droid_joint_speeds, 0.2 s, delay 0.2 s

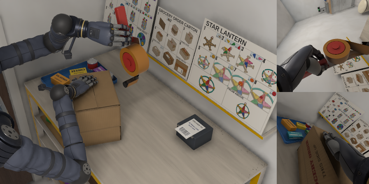R joints 39 4 -61 116 9 -79 36, 449 145 986, 26 22 -94, 72 60 34, 30, tips 55 104 74, 27 143 97, 4 154 102, -18 145 98, -40 123 85. L joints 88 9 -50 105 34 -77 -23, 568 -75 1358, 94 3 -34, -10 98 -18, 15, tips 16 -30 124, 19 -61 125, 4 -60 125, -13 -58 122, -28 -56 108. Torso joints 719. Base. Camera 80 -1054 1993, 38 69 -62, 88 -48 0

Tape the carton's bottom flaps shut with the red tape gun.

[0.06, -0.01, 0.07, -0.17, 0.09, 0.12, -0.08, 0.85, 0.000, 0.000, 0.000, 0.000, 0.000, 0.000, 0.000, 0.000, 0.000, 0.003, 0.004, -0.005, 0.000, 0.000, 0.000, 0.00, 0.00, 0.00, 0.00, 0.00, 0.00, 0.00, 1.00, 0.000, 0.000, 0.000, 0.000, 0.000, 0.000, 0.000, 0.000, 0.000, 0.000, 0.000, 0.000, 0.000, 0.000, 0.000, 0.000, -0.059, 0.000, 0.00]
